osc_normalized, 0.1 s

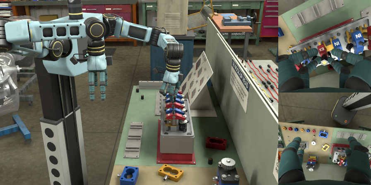R 330 -291 399, 0 0 -100, -44 90 0, 112, tips 19 -66 131, 19 66 131, -19 66 131, -19 -66 131. L 473 74 239, -9 1 -100, 4 100 0, 26, tips 19 21 109, 19 -21 109, -19 -15 132, -19 14 132. Base. Camera 896 -1171 831, -39 83 -40, 91 41 -2

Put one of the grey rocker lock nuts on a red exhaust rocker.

[0.000, 0.000, 0.000, 0.000, 0.000, 0.000, -1.00, 0.000, 0.000, 0.000, 0.000, 0.000, 0.000, 0.000, 0.000, 0.000, 0.000, 0.000, 0.000, 0.000, 0.000, 0.000, 0.000, 0.000, 0.000, 0.53, 0.000, 0.000, 0.000, 0.000, 0.000, 0.000, 0.000, 0.000, 0.000, 0.000, 0.000, 0.000, 0.000, 0.000, 0.000]
